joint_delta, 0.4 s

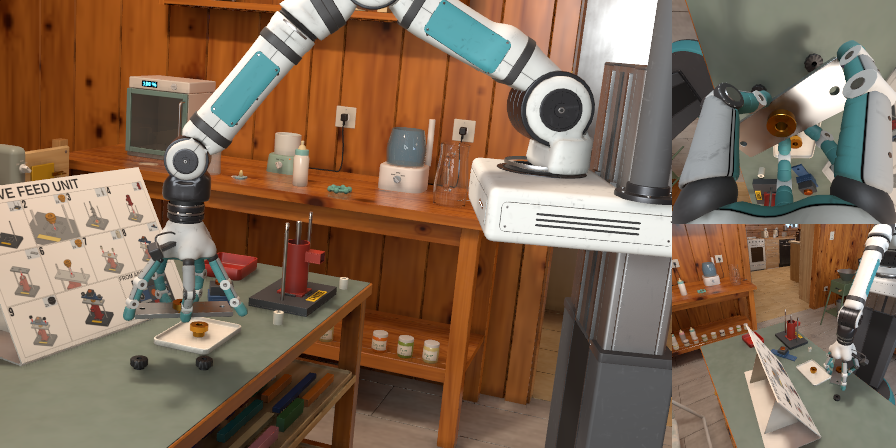R joints -7 53 90 0 36 76, 634 74 100, 0 -1 -100, 38 -93 0, 55, tips 0 -37 146, 89 -29 145, 20 28 146, -20 28 146, -95 -31 143. Torso joints 810. Camera 312 1421 565, 6 -97 -22, -99 -7 8

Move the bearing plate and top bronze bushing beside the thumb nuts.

R481575443509479577485t500528486i500500500m498477492r501477492l495499496
